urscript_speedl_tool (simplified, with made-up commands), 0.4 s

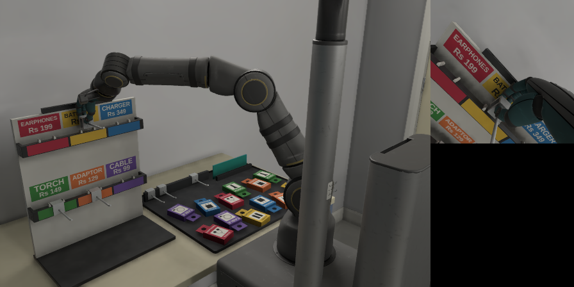R -335 300 1008, -18 96 20, -66 -27 70, 16, tips 15 44 100, 18 73 106, 3 74 105. Base. Camera 682, 0 34 94, 100 0 0

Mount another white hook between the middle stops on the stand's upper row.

speedl(in_tool([-0.003, 0.006, 0.017, 0.00, -0.05, 0.08]), a=5)
rq_move(250)
set_thumb([0.000, 0.000, 0.000])
set_index([0.000, 0.000, 0.000])
set_middle([0.000, 0.000, 0.000])
set_base([0.000, 0.000, 0.000])
